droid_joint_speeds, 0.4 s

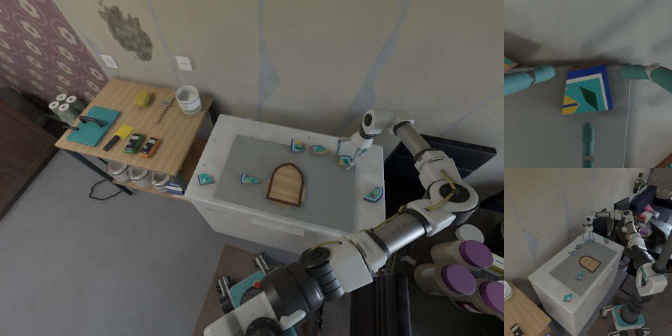R joints 31 106 -43 76 -72 77 -41, 369 -706 37, 0 -1 -100, -96 -27 0, 86, tips 0 -50 200, 43 24 200, -43 24 200. Torso joints 271. Base. Camera 124 -43 932, 42 -22 -88, -47 -88 -1

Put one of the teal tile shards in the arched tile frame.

[0.00, -0.01, -0.03, 0.00, 0.00, -0.03, 0.00, 0.59, 0.000, 0.016, 0.000, -0.012, -0.007, 0.000, 0.012, -0.007, 0.000, 0.000, 0.000, 0.000, 0.000]
